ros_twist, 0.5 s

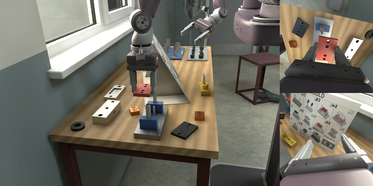R 348 -223 201, 68 59 -44, 73 -62 30, 94. L 458 355 146, 1 0 -100, 100 1 1, 56. Base. Camera 261 1078 471, 26 -87 -41, -97 -26 -6

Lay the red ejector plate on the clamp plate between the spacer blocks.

right_twist: {linear: {x: 0.001, y: 0.000, z: 0.000}, angular: {x: 0.00, y: 0.00, z: 0.00}}
right_gripper: {position: 0.094}
left_twist: {linear: {x: -0.031, y: -0.004, z: -0.093}, angular: {x: 0.00, y: 0.00, z: 0.00}}
left_gripper: {position: 0.045}
cmd_vel: {linear: {x: 0.000, y: 0.000}, angular: {z: 0.000}}
